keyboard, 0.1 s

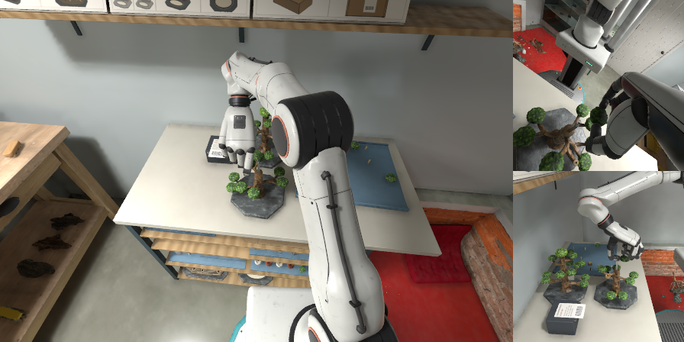R -27 567 511, 2 100 -2, -3 -2 -100, 22, tips 24 37 154, 24 97 156, 9 64 89, -14 61 79, -31 59 72. Base. Camera 786, 0 76 65, 100 0 0

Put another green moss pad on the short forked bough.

> a8 f10 w17 e1 x16
